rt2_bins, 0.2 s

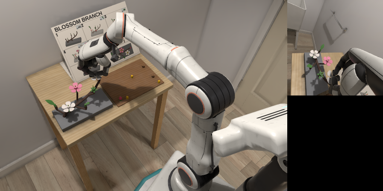R 617 -73 202, -1 -2 -100, 88 48 -2, 0, tips 24 50 155, 26 78 158, 9 64 92, -14 60 82, -30 58 74. Base. Camera 43 412 997, 34 -52 -79, -80 -59 4

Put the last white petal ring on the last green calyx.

0 130 134 125 128 128 129 254 128 128 128 128 128 128 128 128 128 128 128 128 128 128 128 128 128 128
